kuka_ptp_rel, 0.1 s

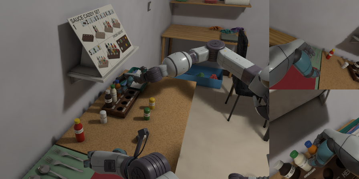R joints 140 49 -112 98 -148 38 -32, 974 -185 92, 54 65 -53, 76 -65 0, 62, tips 22 16 153, 30 98 155, 6 99 155. L joints 125 85 -75 117 77 -46 85, 750 377 185, 35 -66 -66, -88 -48 1, 64, tips 22 -15 153, 30 -100 155, 5 -100 154. Torso joints 257. Base. Camera 487 792 768, 30 -79 -53, -94 -35 0

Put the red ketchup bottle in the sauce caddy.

R: GRIP(64.9)
L: GRIP(64.2)
